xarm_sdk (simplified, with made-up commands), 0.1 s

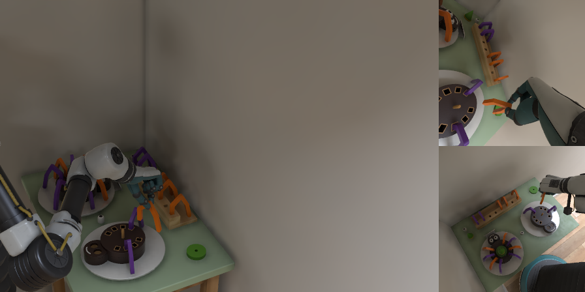R 370 -403 182, 6 -34 -94, 100 2 5, 0, tips 15 36 124, 17 56 125, 7 44 64, -10 41 57, -22 41 52. Base. Camera -668 -1060 1156, 77 35 -54, 45 -89 7
arm.set_servo_cartesian([369.8, -403.5, 181.9, 176.8, 20.0, 90.2])
arm.set_gripper_position(0)
arm.move_thumb(15.1, 35.9, 124.0)
arm.move_index(16.9, 56.0, 125.1)
arm.move_middle(6.7, 43.9, 63.5)
arm.move_ring(-9.5, 40.9, 57.2)
arm.move_little(-21.5, 41.1, 51.7)
base.move(0.0, 0.0, 0.0)

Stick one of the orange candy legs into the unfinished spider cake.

arm.set_servo_cartesian([329.1, -408.5, 149.0, 177.2, 19.6, 78.3])
arm.move_thumb(17.1, 45.9, 121.0)
arm.move_index(18.1, 45.1, 121.4)
arm.move_middle(6.7, 45.0, 62.8)
arm.move_ring(-10.5, 41.9, 56.3)
arm.move_little(-21.2, 41.2, 51.5)
